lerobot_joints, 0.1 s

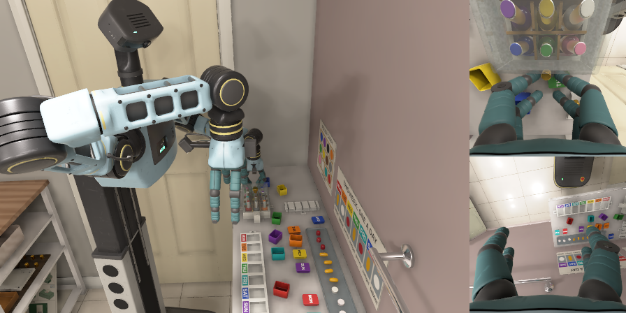R joints -2 122 23 118 -53 91 126, 364 -304 456, 0 0 -100, 0 100 0, 112, tips 19 -66 131, 19 66 131, -19 66 131, -19 -66 131. L joints -17 49 -3 111 45 -85 25, 338 370 51, 0 0 -100, -99 -13 0, 20, tips 18 17 131, 19 -19 131, -19 -16 131, -19 16 131. Torso joints 864. Base. Camera 471 -840 831, -15 87 -46, 99 14 -5
{"right_j1.pos": -2.4, "right_j2.pos": 121.8, "right_j3.pos": 23.3, "right_j4.pos": 117.9, "right_j5.pos": -52.7, "right_j6.pos": 90.9, "right_j7.pos": 125.7, "right_grip.pos": 100, "right_thumb_x.pos": 18.6, "right_thumb_y.pos": -65.9, "right_thumb_z.pos": 131.1, "right_index_x.pos": 18.6, "right_index_y.pos": 65.7, "right_index_z.pos": 131.2, "right_middle_x.pos": -18.6, "right_middle_y.pos": 65.7, "right_middle_z.pos": 131.2, "right_ring_x.pos": -18.6, "right_ring_y.pos": -65.7, "right_ring_z.pos": 131.2, "left_j1.pos": -17.2, "left_j2.pos": 48.8, "left_j3.pos": -3.2, "left_j4.pos": 110.5, "left_j5.pos": 44.7, "left_j6.pos": -84.7, "left_j7.pos": 25.1, "left_grip.pos": 18, "left_thumb_x.pos": 18.3, "left_thumb_y.pos": 17.2, "left_thumb_z.pos": 131.3, "left_index_x.pos": 18.6, "left_index_y.pos": -18.7, "left_index_z.pos": 131.0, "left_middle_x.pos": -18.6, "left_middle_y.pos": -16.0, "left_middle_z.pos": 131.1, "left_ring_x.pos": -18.6, "left_ring_y.pos": 16.2, "left_ring_z.pos": 131.2, "t1.pos": 864.1, "forward.pos": 0.0, "left.pos": 0.0, "turn_left.pos": 0.0}

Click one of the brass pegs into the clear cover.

{"right_j1.pos": -2.4, "right_j2.pos": 121.8, "right_j3.pos": 23.3, "right_j4.pos": 118.0, "right_j5.pos": -52.8, "right_j6.pos": 90.9, "right_j7.pos": 125.8, "right_grip.pos": 100, "right_thumb_x.pos": 18.6, "right_thumb_y.pos": -65.8, "right_thumb_z.pos": 131.2, "right_index_x.pos": 18.6, "right_index_y.pos": 65.7, "right_index_z.pos": 131.2, "right_middle_x.pos": -18.6, "right_middle_y.pos": 65.7, "right_middle_z.pos": 131.2, "right_ring_x.pos": -18.6, "right_ring_y.pos": -65.7, "right_ring_z.pos": 131.2, "left_j1.pos": -17.1, "left_j2.pos": 49.0, "left_j3.pos": -2.9, "left_j4.pos": 111.3, "left_j5.pos": 45.0, "left_j6.pos": -85.4, "left_j7.pos": 25.5, "left_grip.pos": 17, "left_thumb_x.pos": 18.3, "left_thumb_y.pos": 17.0, "left_thumb_z.pos": 131.4, "left_index_x.pos": 18.6, "left_index_y.pos": -17.8, "left_index_z.pos": 131.0, "left_middle_x.pos": -18.6, "left_middle_y.pos": -17.1, "left_middle_z.pos": 130.9, "left_ring_x.pos": -18.6, "left_ring_y.pos": 17.3, "left_ring_z.pos": 131.0, "t1.pos": 864.1, "forward.pos": 0.1, "left.pos": 0.0, "turn_left.pos": 0.0}
